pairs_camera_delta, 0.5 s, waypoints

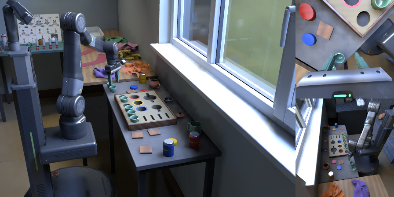R -217 -106 2040, 2 92 40, -49 36 -80, 64. Base. Camera 1584, 0 -91 -42

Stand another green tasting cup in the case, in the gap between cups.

position x=-13 y=+6 z=+45 rotation rx=+0.8 ry=-0.5 rz=+1.2
